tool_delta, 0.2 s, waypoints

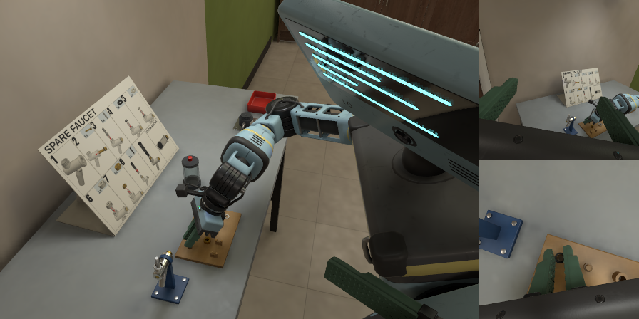R -124 751 619, -50 86 -13, -26 0 97, 14. L 44 257 141, -71 7 70, 70 14 70, 110. Base. Camera 795, 0 62 79, 100 -1 0

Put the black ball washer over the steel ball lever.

R523488477500500500497 L500500500 B500500500
